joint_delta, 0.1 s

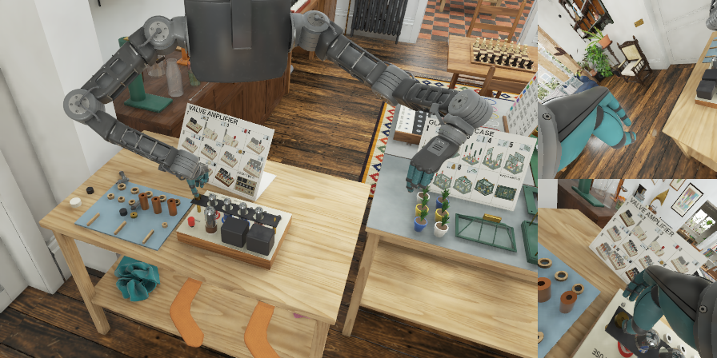R joints 35 55 -82 116 83 -76 -102, 215 -185 971, 0 -1 -100, -92 39 0, 39, tips 4 22 123, 23 76 126, 6 76 126, -10 41 66. L joints 61 42 -30 61 84 -89 -54, 652 371 1290, 2 -5 -100, -49 87 -5, 4, tips 15 -33 124, 16 -61 125, 7 -43 74, -10 -40 66. Torso joints 597. Base. Camera 1348 -143 1936, -76 15 -63, 17 98 3

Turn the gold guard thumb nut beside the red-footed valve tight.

R506477504459507493480504t509496502i500500500m500500500r500500500 L499500500501500500500501t500500500i499501500m500500500r500500500 B500500500
